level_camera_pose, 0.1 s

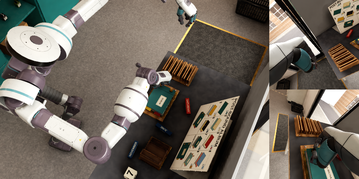R 135 1459 837, -1 100 0, 91 0 42, 4, tips 24 40 134, 27 72 136, 9 56 79. L 270 1249 1128, -1 100 -1, -87 0 49, 2, tips 21 -41 153, 24 -74 155, 9 -54 92. Base. Camera 2372, -1 87 49, 100 1 0
R534865459499600500591500542004t500500500i500500500m500500500 L567812532499600499413500549002t500500500i500500500m500500500 B500500500

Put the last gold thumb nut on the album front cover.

R534865459499600500592500539000t501506497i501495498 Lt500501501
